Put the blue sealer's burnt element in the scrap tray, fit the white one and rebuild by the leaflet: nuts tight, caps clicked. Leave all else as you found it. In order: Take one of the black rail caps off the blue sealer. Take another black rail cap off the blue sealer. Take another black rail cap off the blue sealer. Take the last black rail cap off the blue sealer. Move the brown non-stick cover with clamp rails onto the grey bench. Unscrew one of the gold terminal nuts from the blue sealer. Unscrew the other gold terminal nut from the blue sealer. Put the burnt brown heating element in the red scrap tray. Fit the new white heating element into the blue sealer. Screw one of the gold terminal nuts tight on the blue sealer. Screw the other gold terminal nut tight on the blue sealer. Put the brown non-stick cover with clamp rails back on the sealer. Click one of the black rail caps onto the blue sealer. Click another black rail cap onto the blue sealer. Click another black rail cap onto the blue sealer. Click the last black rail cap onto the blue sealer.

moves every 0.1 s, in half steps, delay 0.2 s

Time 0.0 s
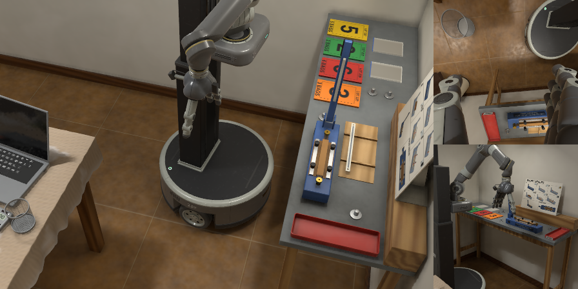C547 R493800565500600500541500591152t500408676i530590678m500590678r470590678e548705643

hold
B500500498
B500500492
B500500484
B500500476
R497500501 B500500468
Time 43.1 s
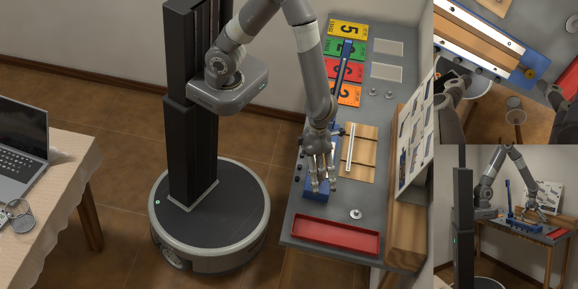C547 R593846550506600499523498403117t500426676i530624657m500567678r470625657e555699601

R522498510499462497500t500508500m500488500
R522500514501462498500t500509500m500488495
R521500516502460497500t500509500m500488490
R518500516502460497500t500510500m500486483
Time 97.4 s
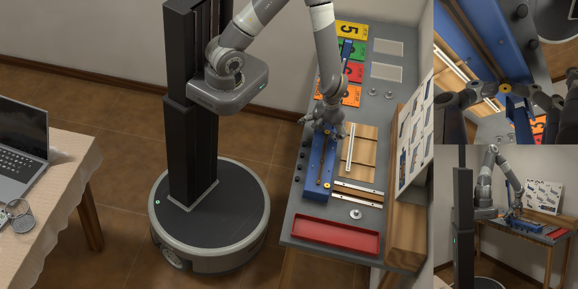C547 R614854597513598512435499576018t500477658i530615665m500519660r470610669e574710643

R500502500500488500500t500505497i500493505m500491495r500498502
R500500500500450500500t500508496m500487493r500492506
R498500499500408500500i500492506r500492506
R499500497500390500500t500509496i500492506m500488494r500492506
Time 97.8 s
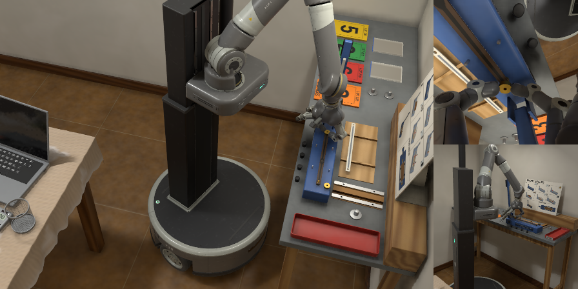C547 R614854597512599512431500572016t500478657i530619661m500517659r470622660e574710644

R501498498502388501500i500492505r500492505
R501498498502388501500i500492505r500492505
R499500497501396498500t500506497i500495503m500491496r500495503
R498500499501436498500t500502499i500502499m500497499r500502499
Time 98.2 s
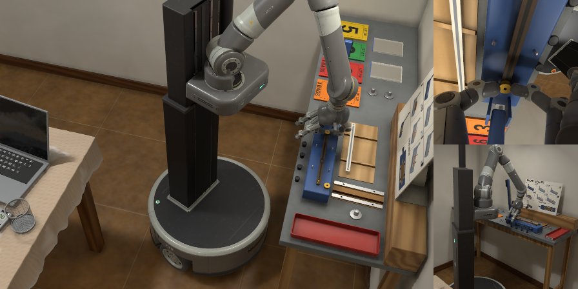C547 R614854597499598517400499498015t500479657i530610668m500517659r470610668e575709635

R500498500500488500500t500499500i500505497m500501500r500506497
R500500500499548502500t500498500m500502500r500505497
R499500502500594500500t500498500
R499500502500612500500
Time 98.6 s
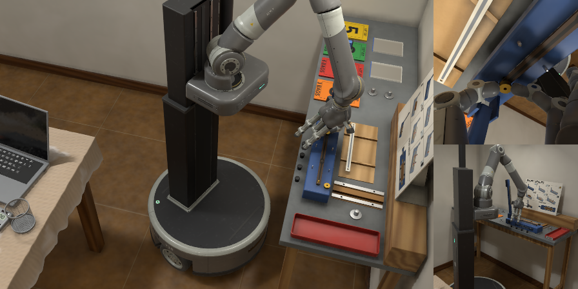C547 R614854597494598516406500466018t500478657i530611667m500519660r470613667e576709631

R500500500500614500500
R500500500500614500500e492504549
R499500502498604499500t500505500i500513490m500501500r500511491
R499500502498562499500t500506500
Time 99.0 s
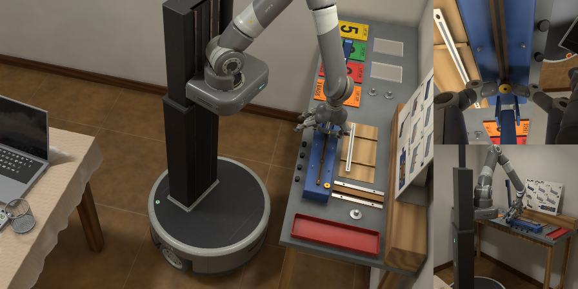C547 R614854597508598516412499548020t500476657i530612666m500520660r470613666e575709637

Rt500501500
Rt500503498i500501500m500495498r500501499
Rt500506497i500494505m500489496r500493506
Rt500508496i500493506m500486494
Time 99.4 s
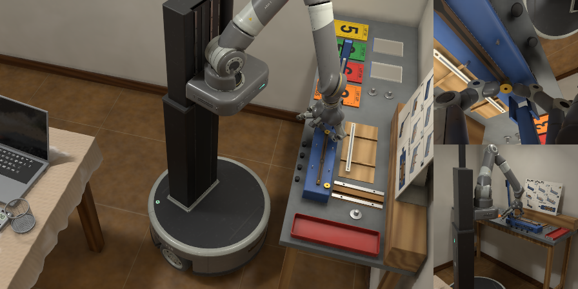C547 R614854597514598511437500578019t500478658i530624657m500521660r470623658e573710644

Ri500492506m500488495r500492506
R500498500500492500500t500506497i500492506m500493497r500492506
R500498500500452500500t500504499i500492506m500496499r500492505
R500500500502408501500t500504498i500492505m500495498r500492505
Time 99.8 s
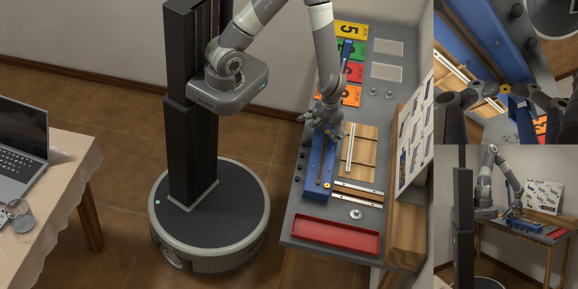C547 R614854597513599511436500577016t500478658i530616664m500518659r470615665e573710644

R498500499502390501500t500505497i500492505m500494497r500492505
R498500499500386500500t500506497i500492505m500493496r500492505
R500500500500386500500i500492505m500491496r500492505
R500500500503396499500t500505498i500495503m500493497r500496502
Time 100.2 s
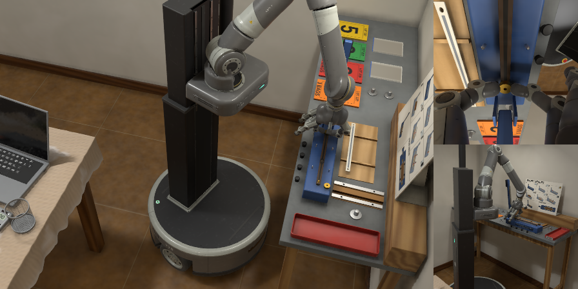C547 R614854597503598517402499519015t500479657i530606670m500518659r470605671e575709637

R498500499503438499500t500502499i500501499m500498499r500502499
R498498499500490500500t500499500i500505497m500501500r500505497
R500500500498548499500t500498500m500502500
R499500502500594500500t500498500m500502500
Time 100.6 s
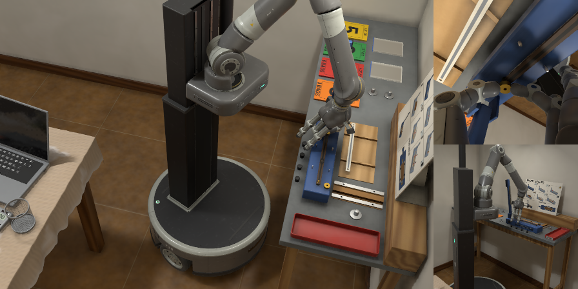C547 R613854597492598517408500460016t500478657i530602673m500518659r470601674e576709631

R499500502500612500500
R500500500500614500500
R500500500500612500500
R500500500497604501500t500505500i500519486m500497501r500520485e493506555
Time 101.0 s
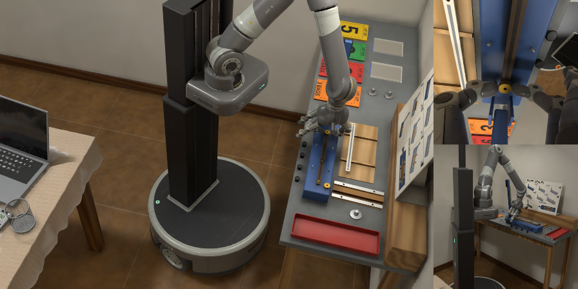C547 R614854597504598517404499528020t500476658i530606671m500520659r470605672e575709635

R500500500497564501500t500503500m500496501
Rm500499500
R500500500500498500500t500504498i500500499m500495497r500501499
R499500502500488500500t500507496i500493506m500490493r500493506
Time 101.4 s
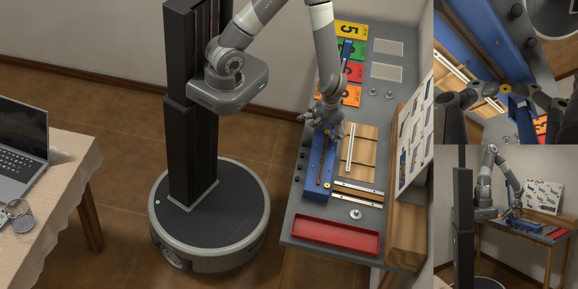C547 R614854597513599511438500578018t500477658i530622659m500519661r470622659e574710644

R499500502500450500500i500492506m500490494
R498498499501408498500t500508496i500492506m500490495r500492506
R498498499503390499500i500492506m500490496r500492506
R498498499500386500500t500509496i500492505m500489495r500492505
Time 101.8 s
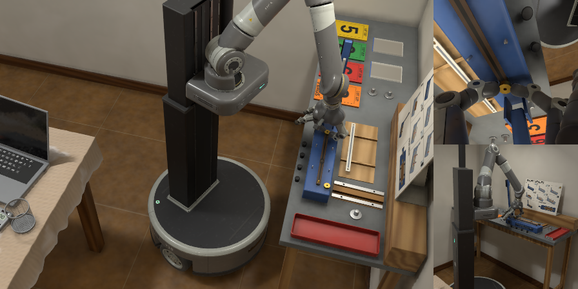C547 R614854597510599514419500559015t500478657i530616664m500517658r470617663e574710642

R498498499500388500500i500492505r500492505
R499498497500396500500t500506497i500495503m500492496r500495503
R499500497500436500500t500502499i500502499m500497499r500502499
R500498500500488500500t500499500i500505497m500501500r500505497
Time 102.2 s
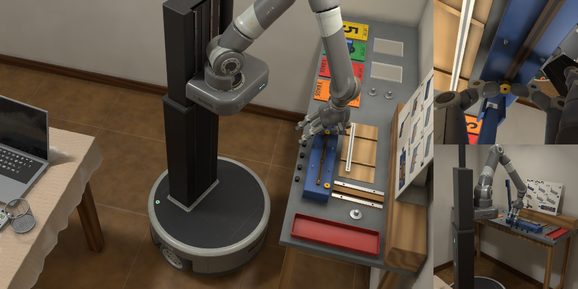C547 R613854597496598517403500477015t500479658i530607670m500517659r470607670e575709633

R500498500500548500500t500498500i500505497m500502500
R498500499500594500500t500498500
R499500502500612500500
R499500502500614500500e493502541
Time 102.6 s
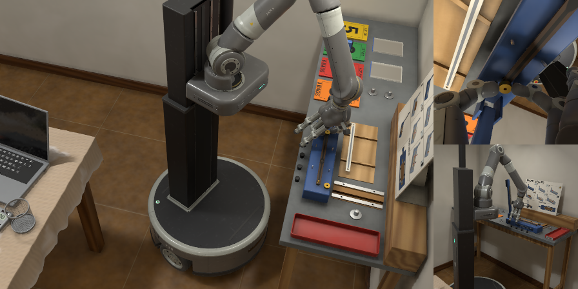C547 R614854597497598517401499484019t500477658i530611668m500519659r470611668e576709632

R499500502500614500500
R502500501498604499500t500505500i500514489m500497501r500513490
R500500500498562499500t500506500m500496501
Rt500501500m500500501
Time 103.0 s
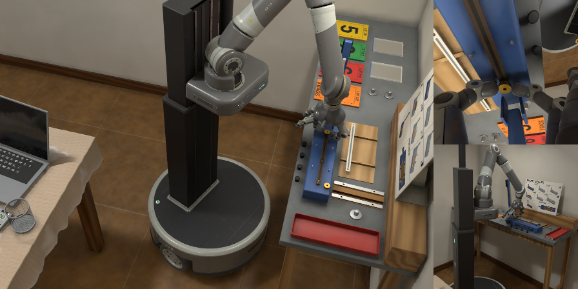C547 R614854597511598514424499565020t500476658i530612667m500520659r470612667e574710640

Rt500503498i500501499m500496497r500501499
Rt500506496i500495504m500490494r500495504
Rt500508496i500493506m500487493r500493506
Rt500508496i500492506r500492506
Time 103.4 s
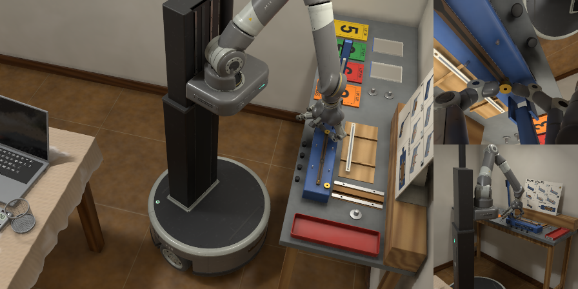C547 R614854597513598511437500577018t500478658i530623658m500519660r470623659e573710644

R500498500500492500500t500509496i500492506m500488494r500492506
R500498500500452500500i500492506r500492506
R498500499500410500500i500492505r500492505
R498500499502390501500i500492505r500492505
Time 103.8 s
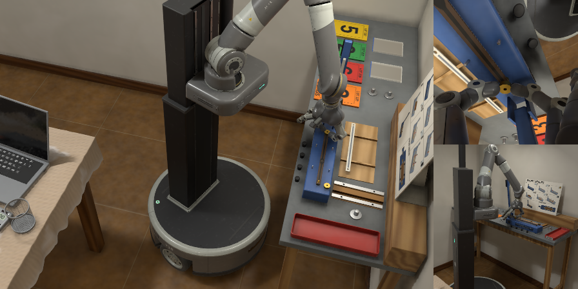C547 R614854597512599512431500572015t500478658i530614666m500517659r470613666e574710644

R498498499502386501500i500492505r500493504
R498498499500386500500i500492505r500493504
R498500499501396498500t500506497i500495503m500491496r500496502
R498500499501438498500t500502499i500501499m500497499r500501499
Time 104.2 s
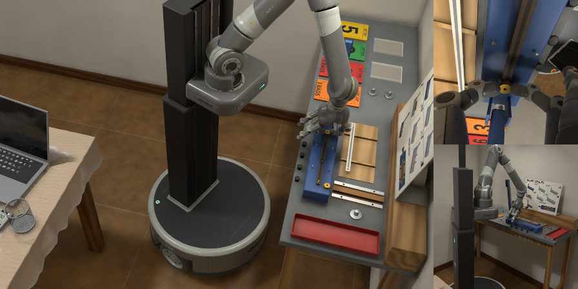C547 R613854597499598517400499497015t500479658i530604672m500517659r470604672e575709635

R498498499500490500500t500499500i500505497m500501500r500504498
R500498500500548500500t500498500m500502500r500504498
R499500502500594500500t500498500m500502500
R499500502500612500500
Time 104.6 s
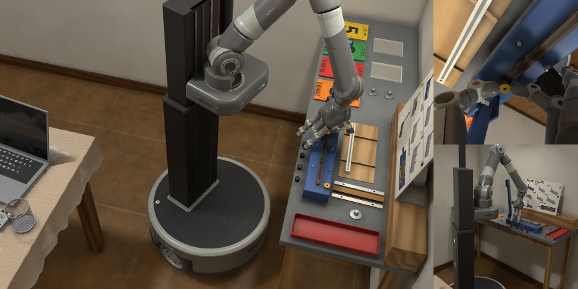C547 R613854597494598516406500466017t500477658i530604672m500518659r470604672e576709631

R500500500500614500500
R500500500500614500500
R500500500498604499500t500506500i500519486m500497501r500520485e493506555
R500500500498562499500t500503500m500496501
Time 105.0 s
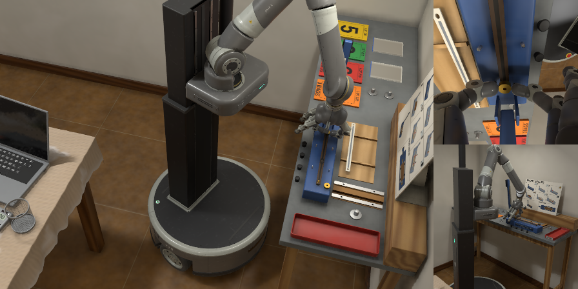C547 R614854597508598516412499548020t500476658i530606671m500520659r470605671e574709637

Rt500502499m500498499r500514489
Rt500505497i500502498m500494496r500499500
R499500502500488500500t500508496i500494505m500489493r500492506
R499500502500450500500t500505497i500492507m500491495
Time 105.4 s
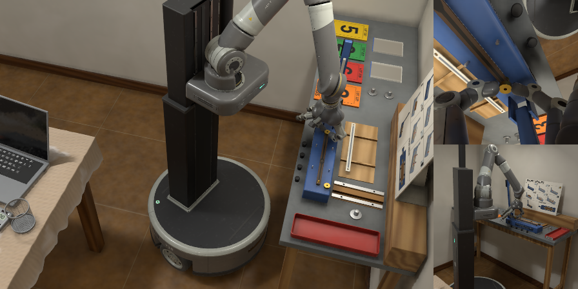C547 R614854597514598511437500578018t500478658i530624658m500519660r470623658e574710644

R500500500500410500500t500506497i500492506m500492496r500492506
R499498497502390501500t500507497i500492506m500491496r500492505
R498498499500386500500t500508497i500492506m500490495r500492505
R500498500500386500500t500509496i500492505m500489494r500492505
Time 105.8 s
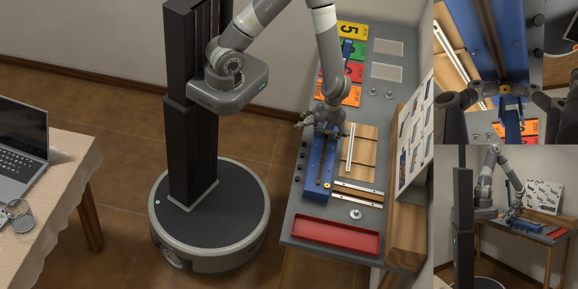C547 R614854597507598516408500540016t500478657i530614666m500517659r470614665e574709639

R500498500500396500500t500506497i500495503m500491496r500495503
R498500499500438500500t500502499i500502499m500497499r500501499
R498498499500490500500t500499500i500506496m500501500r500505497
R498498499500548500500t500498500m500502500
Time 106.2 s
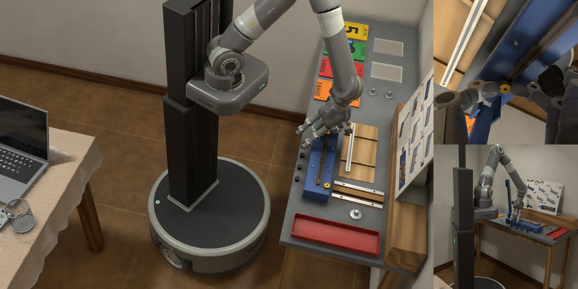C547 R613854597493598516407500462015t500479658i530606671m500518659r470605671e576709632

R499500502500594500500t500498500m500502500
R499500502500612500500
R500500500500614500500
R500500500500612500500
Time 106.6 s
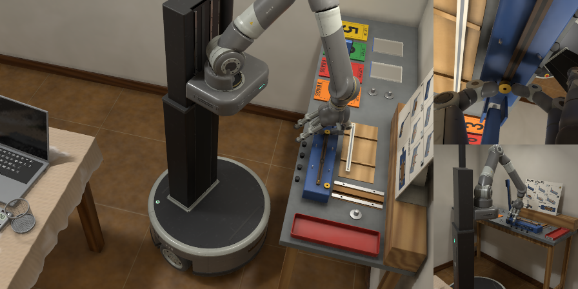C547 R613854597500598517400499506020t500476658i530612667m500520660r470610668e575709634

R500500500498604499500t500506500i500513490m500496501r500514489
R500500500498564499500
Rt500501500m500500501
Rt500503498i500502498m500495497r500502499
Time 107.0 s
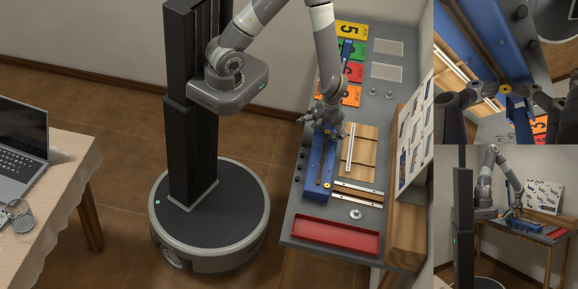C547 R614854597513598512435500576018t500477658i530619662m500519660r470617662e574709642

Rt500506496i500497502m500490494r500497503
R499500502t500509495i500493506m500486492r500492506
Ri500492506r500492506
Ri500494504r500492506
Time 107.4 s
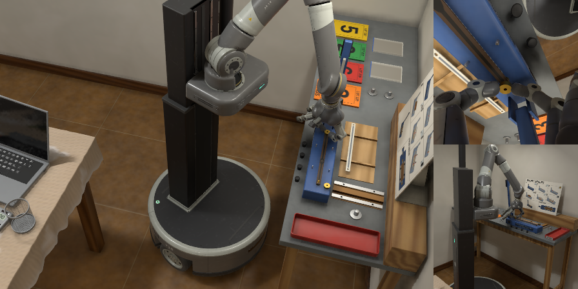C547 R614854597513599511437500578017t500478658i530618663m500518660r470622659e573710643

Ri500495503r500492505
R500498500500474500500i500493504r500492505
R500498500500428500500i500492505r500492505
R500498500500396500500i500492505m500488494r500493504
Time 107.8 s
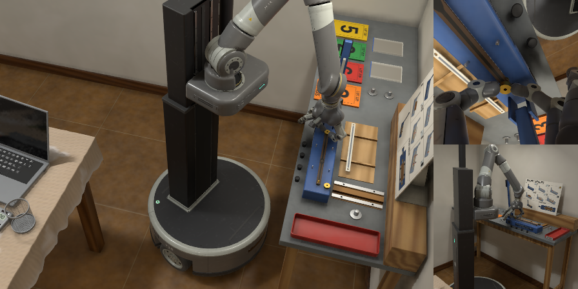C547 R614854597513599511435500576016t500478658i530610669m500518659r470611667e573710643

R498500499500388500500i500493504r500493504
R498500499502386501500i500496502r500493504
R500498500502386501500
R500498500500414500500t500504498m500494497r500499501
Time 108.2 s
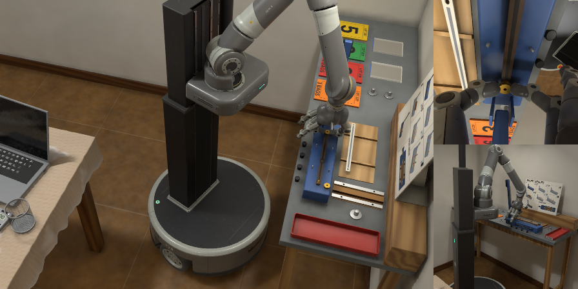C547 R614854597501599517400500508015t500479657i530601674m500517659r470602672e575709635

R498498499501462498500t500499500i500502499m500499500r500504498
R498500499500520500500t500498500m500501500
R500500500500574500500t500498500m500502500
R499500502500606500500r500501499e496500528
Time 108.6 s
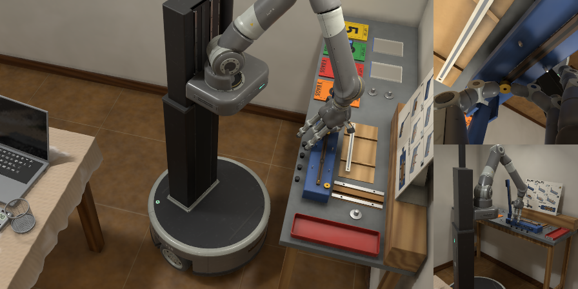C547 R613854597493598516408500461017t500478658i530600674m500518660r470601673e576709631

R499500502500614500500
R500500500500614500500
R500500500498614499500
R500500500497586501500t500506500i500524483m500496500r500522485
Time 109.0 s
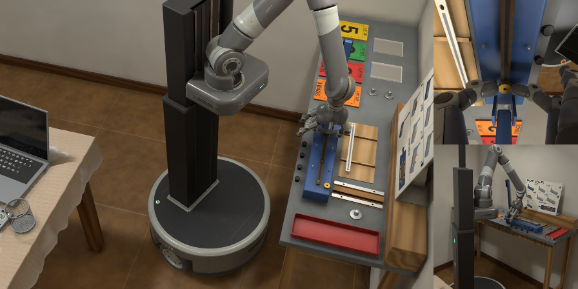C547 R614854597506598517407499538020t500476658i530601674m500520660r470603672e575709636

R499500502500538500500m500500501
R500500500500506500500t500503499i500517487m500498499r500515489
R500500500500496500500t500504497i500502498m500493496r500499501
R499500502500470500500t500507496i500494505m500487493r500492506
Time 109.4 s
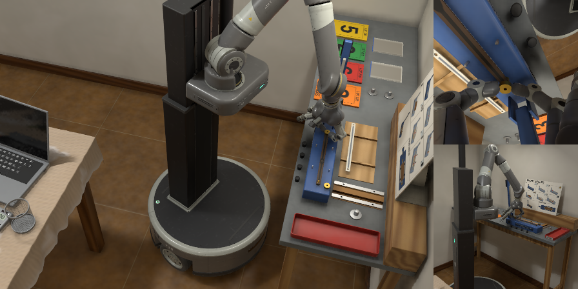C547 R614854597513598511438499578018t500478658i530622660m500520660r470622659e574710644

R497500501500428500500i500492506
R498500499500398500500t500509496i500492506m500488494r500492506
R498498499500388500500i500492506r500492505
R500498500500386500500i500492505m500489495r500492505
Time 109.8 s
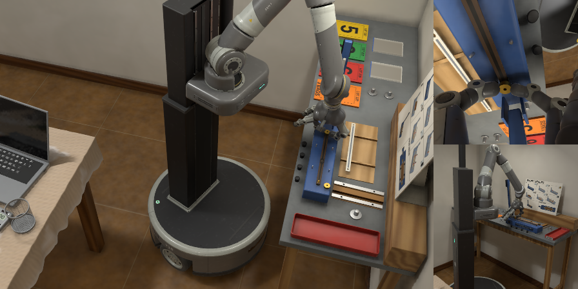C547 R614854597508599515413500550015t500478658i530616664m500517659r470616664e574709640

R499500497503386499500i500492505r500492505
R499498497503414499500t500504498i500499501m500494497r500499501
R498500499500462500500t500499500i500505497m500499500r500504497
R500500500500520500500t500498500m500501500
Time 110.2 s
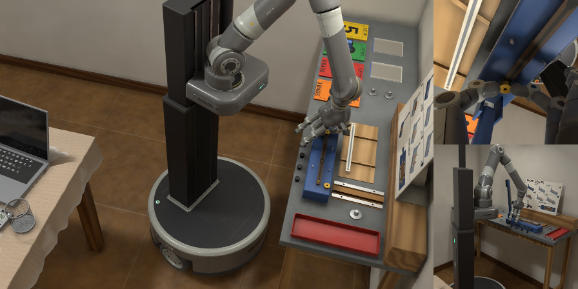C547 R613854597494598517405500467015t500479658i530607670m500517659r470606670e576709632

R500500500500574500500t500498500m500502500
R500500500500606500500r500502499
R499500502500614500500
R499498502498614499500t500499500e491502547
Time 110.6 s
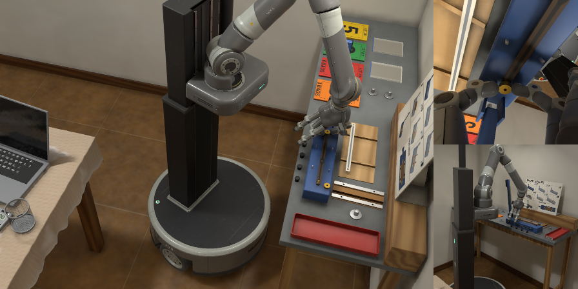C547 R613854597498598518400499495019t500476658i530612667m500519659r470611667e576709632

R499500502497614501500
R499500502499586502500t500506500i500512490m500496501r500513491
R500500500500538500500t500506500
Rt500501500m500496501
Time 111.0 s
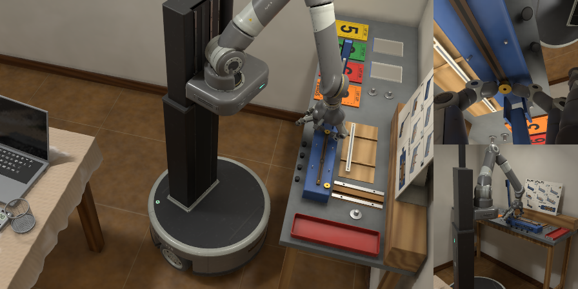C547 R614854597512599512431499572021t500476658i530613666m500520659r470613666e574709642

Rt500502498i500502498m500495497r500501499
Rt500505497i500495505m500490494r500497503
Rt500509495i500492506m500487492r500493506
Ri500492506r500491507
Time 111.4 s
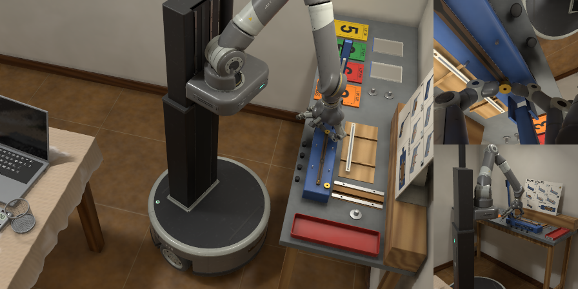C547 R614854597513599511437499578018t500477658i530623658m500518660r470622659e574710644

R498500499500474500500t500509496i500492506m500487494r500491507
R498498499500428500500i500492505r500493505
R499498497500396500500i500492505r500493504
R501500498501388498500i500492505
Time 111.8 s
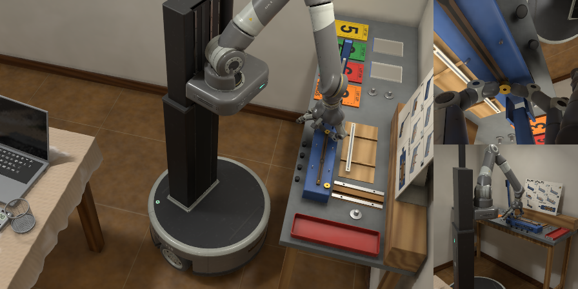C547 R614854597511599513425499567015t500478658i530614666m500517659r470613667e574710643

R500500500501386498500i500492505r500494503
R500498500500386500500i500492505r500492504
R500498500502414501500t500504498i500498501m500494497r500497502
R500500500502462501500t500500499i500505497m500499500r500504498
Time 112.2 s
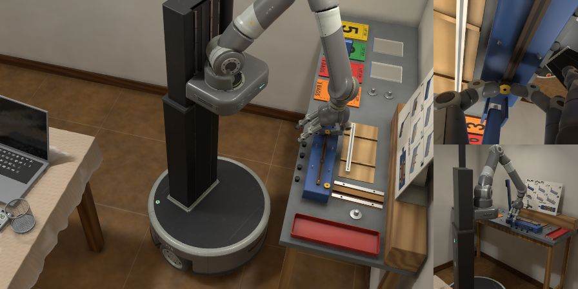C547 R613854597498598517401500486014t500479658i530603672m500517659r470605671e575709633

R500500500500520500500t500498500m500501500r500505497
R500500500498574499500t500497500m500502500
R499500502500606500500
R499500502500614500500
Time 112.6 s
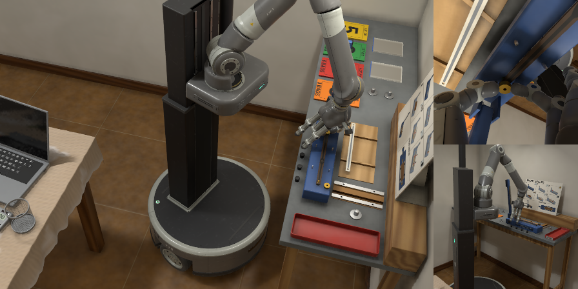C547 R613854597495598517403500474018t500477658i530606670m500518660r470606671e576709631

R500500500500614500500m500500499
R499500502499614502500t500501500i500503498m500502500r500504498
R500500500497586501500t500506500i500518487m500496500r500518487
R500500500498538499500m500500501
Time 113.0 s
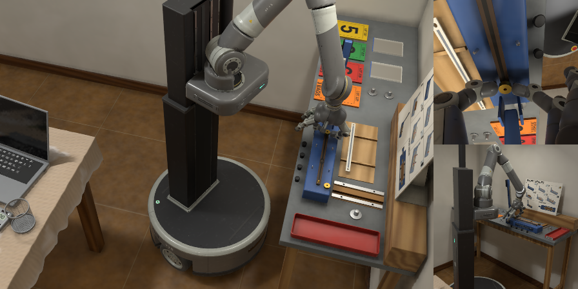C547 R614854597509598515418499557021t500475658i530607670m500520660r470607670e574709638

Rt500502499i500511491m500498499r500511491
R498500499500496500500t500504497i500499500m500494496r500499500
R499500502500470500500t500506496i500493506m500488493r500493506
R500500500500428500500t500507496i500492506m500488494r500492506
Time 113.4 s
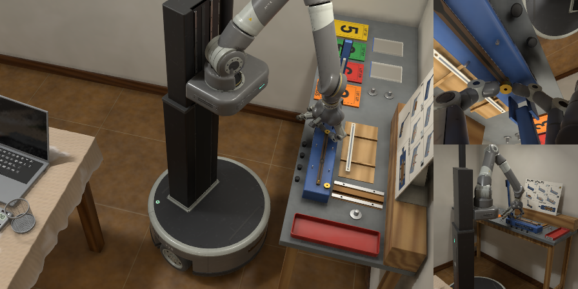C547 R614854597513598511437499578018t500478658i530623658m500520660r470623658e573709643

R498500499500398500500t500508496i500492506m500489495r500492506
R498498499500388500500i500492506r500492506
R501498498500386500500i500492505r500492505
R501498498503386499500i500492505m500489495r500492505
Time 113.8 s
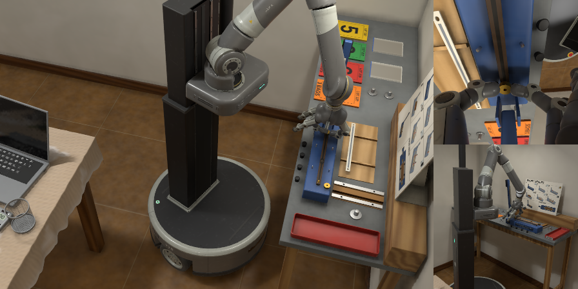C547 R614854597505599516405500530015t500478657i530614665m500517658r470614666e574709637

R500498500503414499500t500504499i500498501m500494498r500498501
R500500500500462500500t500499500i500505497m500499500r500505497
R500498500500520500500t500498500i500506496m500501500
R500500500500574500500m500502499e497502519
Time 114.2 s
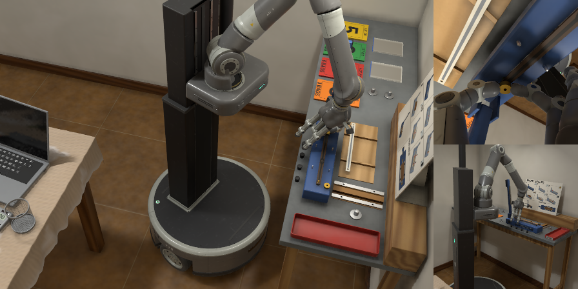C547 R613854597493598516408500460016t500478658i530607670m500518659r470607670e576709630

R500500500500606500500t500499499m500501499
R499500502500614500500t500499500
R499500502497614501500
R499500502499612502500
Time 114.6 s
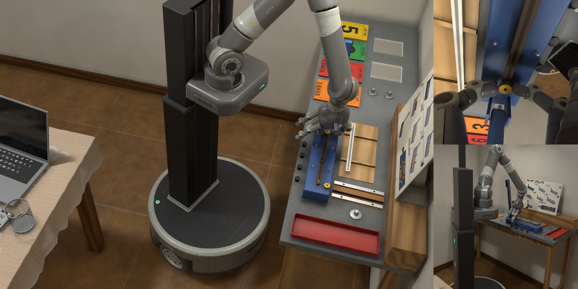C547 R614854597502598518401499517020t500476657i530612666m500520659r470612667e575709634

R499500502500586500500t500506500i500512491m500497501r500513490
R500500500498538499500
Rt500501500m500496501
R498500499500498500500t500502498i500502498m500496498r500502498
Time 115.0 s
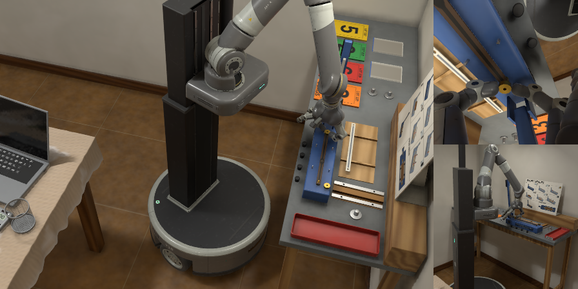C547 R614854597513598511437499578018t500477658i530619662m500519659r470619662e573710643

Rt500505497i500496503m500491495r500497503
Rt500509496i500492507m500488493r500493506
Rt500508496i500492506r500491507
R498500499500474500500t500509496i500492506m500487494r500491507
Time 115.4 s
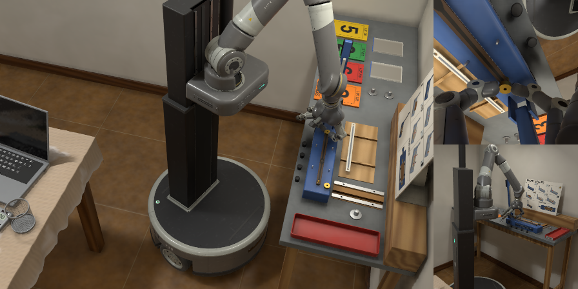C547 R614854597513599511437500578017t500478658i530621660m500518659r470621660e573710643

R498500499500428500500i500491506r500493505
R498500499500396500500r500493505
R500500500500388500500i500501500
R500498500503386499500
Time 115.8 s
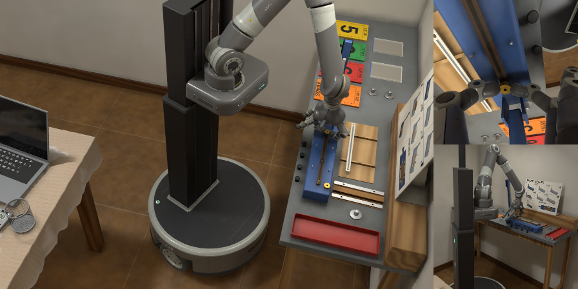C547 R614854597508599515413500550015t500479657i530606671m500517659r470611668e574709640

R500498500503386499500
R500500500500414500500t500504498i500500501m500494497r500500499
R500500500500462500500t500500499i500497502m500499500r500501499
R500500500500520500500t500498500i500497502m500501500
